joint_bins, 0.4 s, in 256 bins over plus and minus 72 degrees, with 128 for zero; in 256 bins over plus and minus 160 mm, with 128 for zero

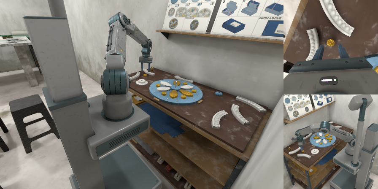R joints -59 50 -37 80 32 61 -32, 544 360 70, 0 0 -100, 74 -68 0, 48. Torso joints 402. Base. Camera -199 -502 458, 55 68 -49, 78 -62 2

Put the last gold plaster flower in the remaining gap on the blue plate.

129 130 129 129 129 126 128 111 128 128 128 128
